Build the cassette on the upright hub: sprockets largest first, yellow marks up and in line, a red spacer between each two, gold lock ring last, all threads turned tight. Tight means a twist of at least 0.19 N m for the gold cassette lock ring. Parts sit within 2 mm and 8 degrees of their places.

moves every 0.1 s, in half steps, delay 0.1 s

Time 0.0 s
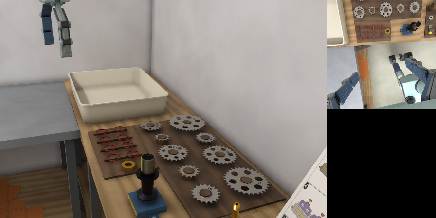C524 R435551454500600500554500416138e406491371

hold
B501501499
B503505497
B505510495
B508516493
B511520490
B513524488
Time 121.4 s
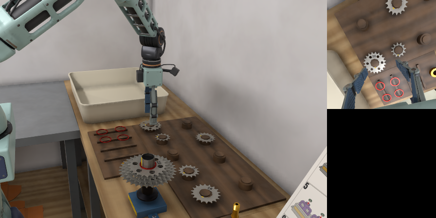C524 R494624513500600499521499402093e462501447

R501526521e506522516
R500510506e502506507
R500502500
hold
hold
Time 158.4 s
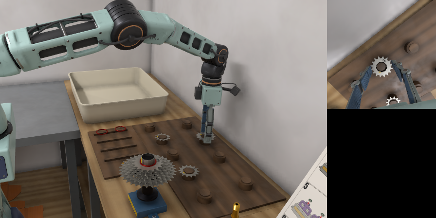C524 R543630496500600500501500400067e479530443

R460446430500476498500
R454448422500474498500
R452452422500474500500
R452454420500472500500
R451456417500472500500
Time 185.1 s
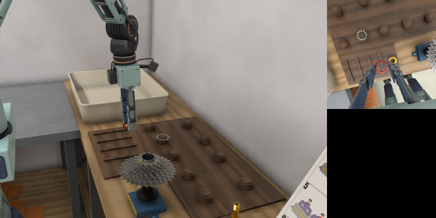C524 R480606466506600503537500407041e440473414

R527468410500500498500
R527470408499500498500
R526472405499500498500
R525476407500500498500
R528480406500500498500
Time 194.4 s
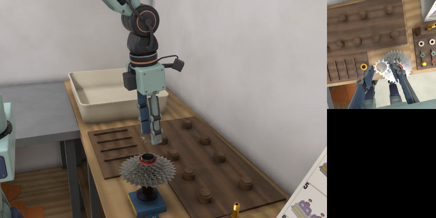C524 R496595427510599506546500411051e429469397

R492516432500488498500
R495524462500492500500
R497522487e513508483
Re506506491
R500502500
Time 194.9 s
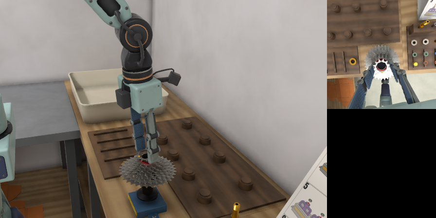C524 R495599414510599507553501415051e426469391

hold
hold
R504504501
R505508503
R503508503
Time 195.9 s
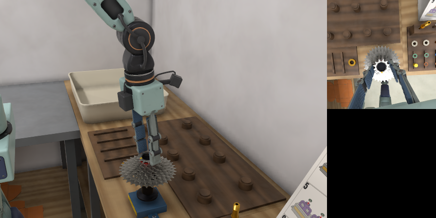C524 R496601415510599507554500416051e428470390

R504502501496502507500
R502502500494502509500
R502502500494500509500
R500502500496500507500
R500502500497500503500
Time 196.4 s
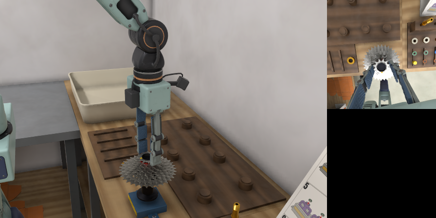C524 R496601415501600501553500415051e433472391

hold
hold
hold
R500500500500500500510
R500500500500500500509
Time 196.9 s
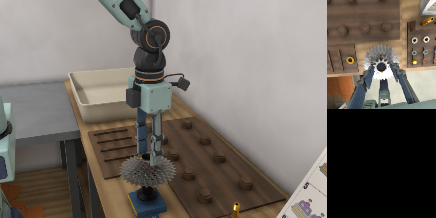C524 R496602415501600500553500415051e434473391

hold
hold
R500494500
R500482500
R492474516500490500500
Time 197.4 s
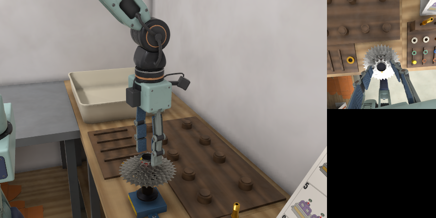C524 R496600415501600500553500415060e434472391

R478472548500474500500
R467484574500462500500
R461508589500456502500
R460528591500454502500e530510514
R463544588500454500500e545518511
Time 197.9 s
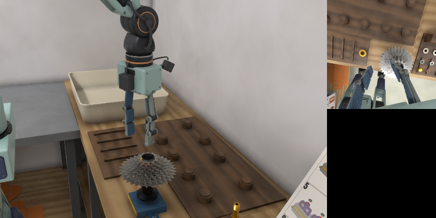C524 R488598432500600500577500436060e431470396

R468558578502454500500
R470574571502454500500
R478586556500454500500
R481596541500454500500
R489586526502460499500
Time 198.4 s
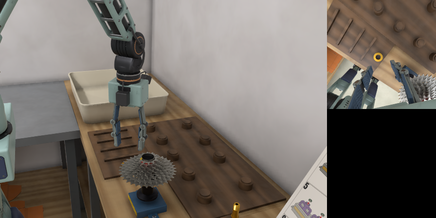C524 R481615450500600499596500471060e448478403

R495564511502470499500
R499536504500484498500
R500514500500494498500
hold
hold
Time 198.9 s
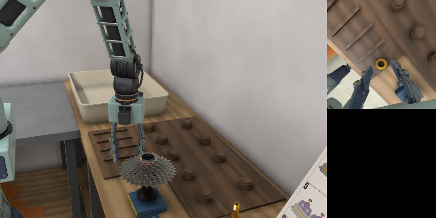C524 R479630454500600500600500494060e459487408

hold
R501508502500500500490
R502516507
R501520504
R500520500
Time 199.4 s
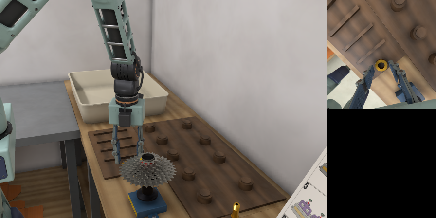C524 R479632455500600500600500494050e460488409

R500512500
hold
hold
hold
R500500500500500500480
hold
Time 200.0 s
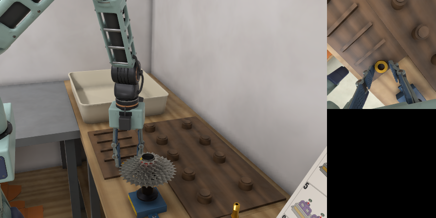C524 R479634454501600500600499494050e462489411

hold
hold
hold
hold
R500494500
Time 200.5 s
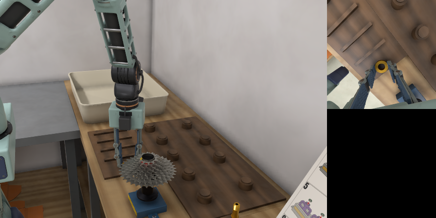C524 R479634454501600500600499494039e462489411

R500482500e496494484
R500460498500490502500e485484469
R501436494500472502500e468472457
R506422485500458500500e456468444
R509416473500452500500e450470436
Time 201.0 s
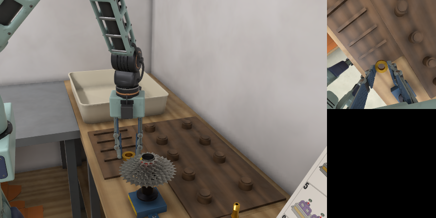C524 R480623454500600500600500508039e458485405

R514416460500450502500e447474431
R521422450500448502500e449480431
R525434440500448502500e455488433
R530442429498448501500e459496432
R532452422498450501500e466506430
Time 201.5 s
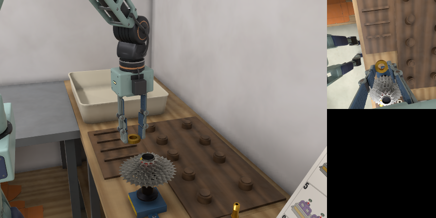C524 R485602441500600500584499554039e443478387

R535462418500450500500
R536476416500450500500
R535490418500452502500
R529504435498460500500
R516514461498474500500
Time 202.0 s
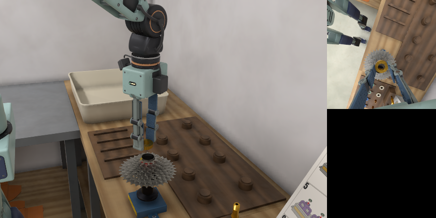C524 R494595418500600501551499586039e436483368

R508514484498486500500
R503508495
hold
hold
hold
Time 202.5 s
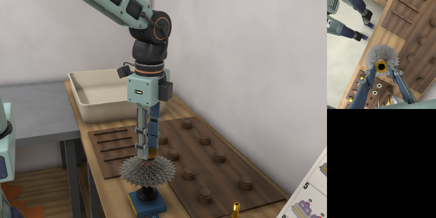C524 R496597415500600500543500590039e437486364

R500502502503500503500
R500506502505500505500
R502508500
R500506502
R500504502500512500500
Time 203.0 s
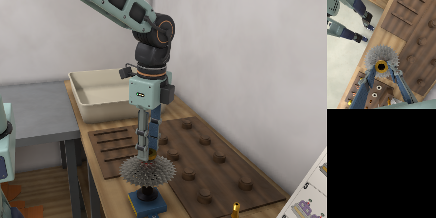C524 R496598415498600502543499590039e438488363

R500500502500528500500
R500500502500558502500
R500500502498586501500e493474535
R500500502497598503500
R500500502497600503500
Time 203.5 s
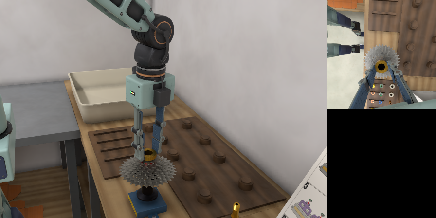C524 R496599415498600503582500557039e437484367

R500500502497602503500
R500500502497602503500
R500500502497602503500
R499500504497602503500e498484539
R499500504499600504500
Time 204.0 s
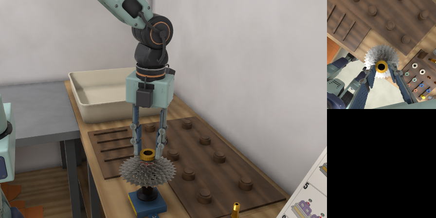C524 R496599415499600502593502464039e434476381

R499500504499600504500
R499500504499600504500
R499500504499600504500
R499500504500600502500
R499500504500600502500e498494522
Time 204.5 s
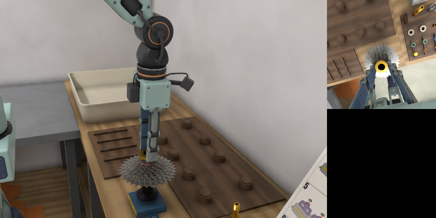C524 R496599415498600502533503406039e434472391

R499500504499602504500
R499500504497602503500
R499500506497600503500
R499500506497602503500
R499500504497600503500
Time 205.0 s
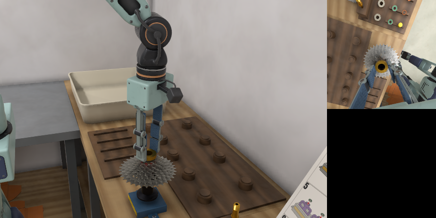C524 R496599415498600503434501425039e433470398

R501500504497600503500e500498515
R501500504499602504500
R501500504499600504500
R501500504499600504500
R501500504499598504500
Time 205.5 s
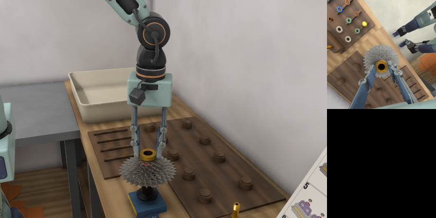C524 R496599415498600502400498503039e432470403

R501500504499600504500
R501500504499594504500
R501500504499560504500
hold
R499500504502502500500
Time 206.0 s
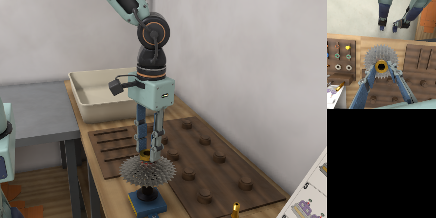C524 R496599415498600501435497576039e432469408

hold
hold
R501500504501498502510
R501500504502498500508
hold
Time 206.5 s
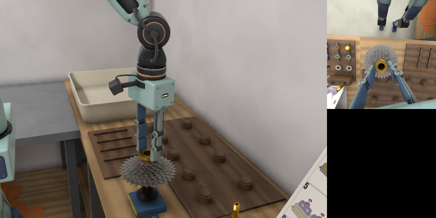C524 R496599415498600502436497577041e432469408

hold
R498500500500492502500
R498500500500456500500e501502486
R500500500502418499500
R500500498502402499500
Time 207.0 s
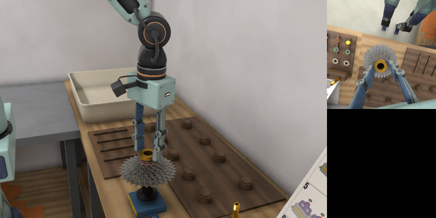C524 R496599415498600502419497559048e433470406

R500500500503400497500
R500500500503400497500
R500500498502400499500
R500500500502402499500e504504476
R500500500502400499500
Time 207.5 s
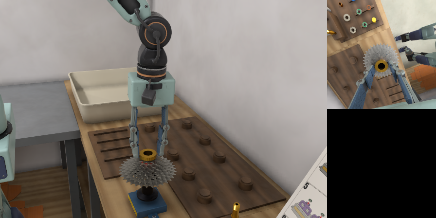C524 R496599415498600502403498476048e433470402

R499500498502400499500
R500500500503400497500
R500500500503400497500e500504475
R500500500502400499500
R500500498502402499500
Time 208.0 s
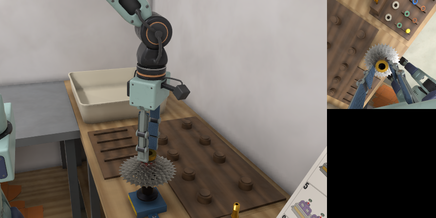C524 R496599415498600503474502404048e433471396

R500500500502400499500
R498500500502400499500e502510468
R500502498503402497500
R500500498503400497500
R500500500500400498500e505512464
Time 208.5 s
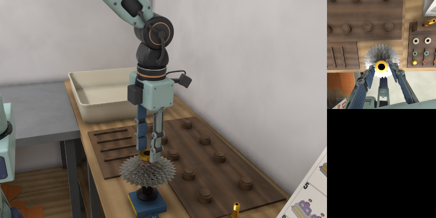C524 R496599415498600503564504423048e434473388

R500500500500400498500
R500500500502400499500
R500500500502402499500
R500500498502400499500e508524452
R500500498502400499500
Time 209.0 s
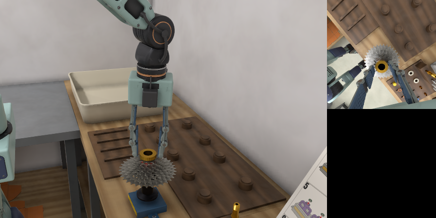C524 R496599415498600502600502500048e435477378

R500500500502400499500
R500502500503400497500
R500502500502406499500e508536452
R500500498502442500500
R500500500500482500500
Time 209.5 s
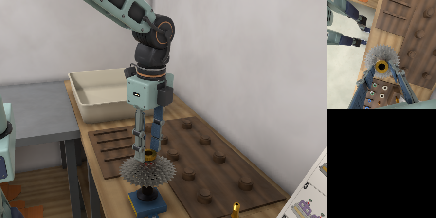C524 R496599415497600502555499584048e438486365

R500500502
hold
R500500500500502500483
hold
R500500500
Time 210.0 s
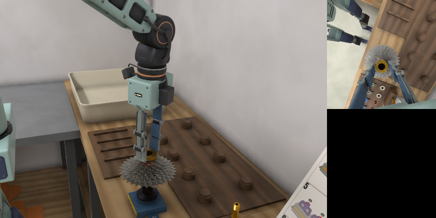C524 R496599415497600502552500585045e438487364

hold
R500500498500506500500
R500500500500542500500
R500500500498580501500
R500500500498598501500
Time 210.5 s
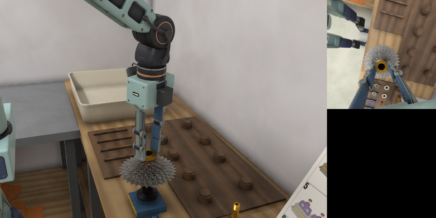C524 R496599415498600503570500572039e437485366

R500500500497602503500
R500500500497602503500e495474544
R500500500495600503500
R500500500497600503500
R500500500497598503500
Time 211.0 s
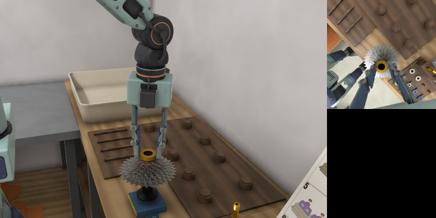C524 R496599415498600503600502492039e435477378

R500500500497600503500e499486535
R500500500497602503500
R500500500499600504500
R500500500499600504500
R500500500499600504500
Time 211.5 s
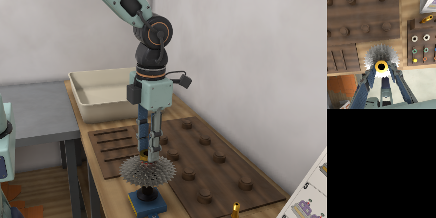C524 R496599415498600502542503409039e434473389

R500500500499600504500
R500500500498602501500e497496520
R500500500498602501500
R500500500498600501500
R500500500497598503500
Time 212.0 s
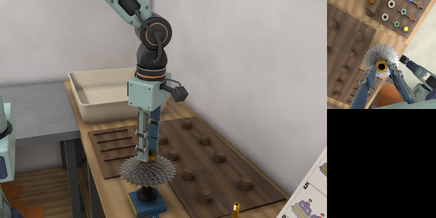C524 R496599415498600503450502414039e433471396

R500500500497602503500
R500500500497600503500
R500500500495600503500
R500500500497602505500
R500500500497602505500e503500511
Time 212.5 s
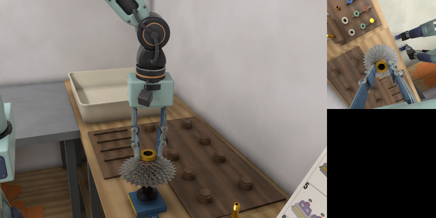C524 R496599415499600503400499492039e432470402

R500500500497600503500
R500500500497600503500
R500500500499596504500
R500500500500558502500
hold
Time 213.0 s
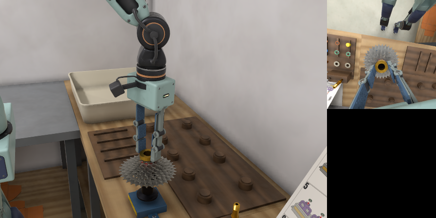C524 R496599415498600502432497574039e432469407

hold
hold
R500500500500500502510
R500500500500500502508
hold
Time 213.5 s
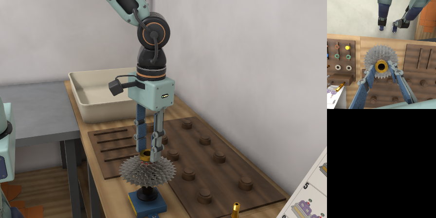C524 R496599415498600502435497576043e433469407

hold
R500500500502478499500
R500500500502436499500
R500500500502408499500
R500500500502400499500e501502480
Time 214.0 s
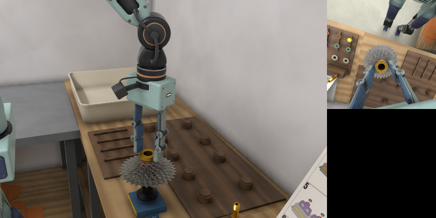C524 R496599415498600502419497559048e433470406

R500500500503398497500
R500500500503400497500
R500500500503400497500
R500500500502398499500
R500500500502398499500e502504476
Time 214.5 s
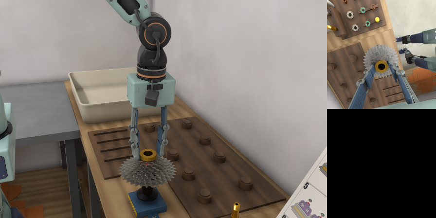C524 R496599415498600503409499458048e433470401

R500500500503400497500
R500500500503398497500
R500500500500398498500e504504474
R500500500500400498500
R500500500502402499500
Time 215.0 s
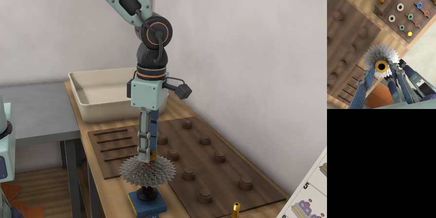C524 R496599415498600502483502401048e433471395

R500500500502400499500
R500502500502398499500e504510468
R500502500502400499500
R500500500502402499500
R500500500503398497500e504514460
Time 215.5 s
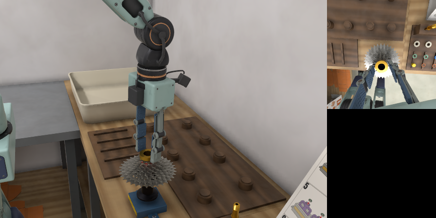C524 R496599415497600502571503430048e434473387

R500500498503400497500
R499500498502400499500
R500500500502398499500
R501500502502398499500e508528452
R500500500502402499500
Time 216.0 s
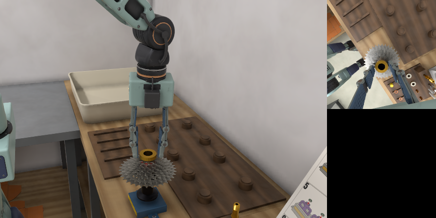C524 R496599415498600503598502519048e436478376

R500502498502400499500
R500502500503400497500
R500500500500424498500e507526463
R498500500500464500500
R500500500500492500500
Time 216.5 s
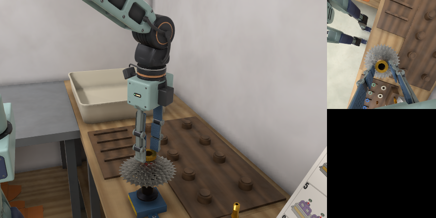C524 R496599415498600502553499585048e438486364

hold
hold
R500500500500500500483
hold
hold
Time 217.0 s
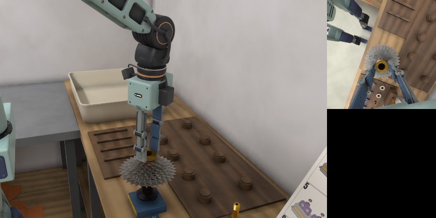C524 R496599415498600502552499586040e438487364

hold
hold
hold
R498500500500524500500
R498502500500564502500
R498502500497592503500
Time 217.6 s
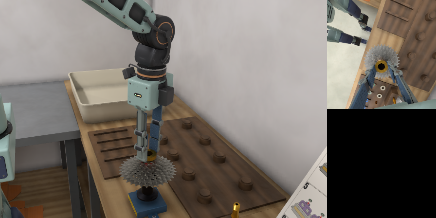C524 R496599415498600503558499582039e438486365

R498502500497602503500
R500502500497602503500
R500502500497602503500e495476546
R500500500495602503500
R500500500497600503500
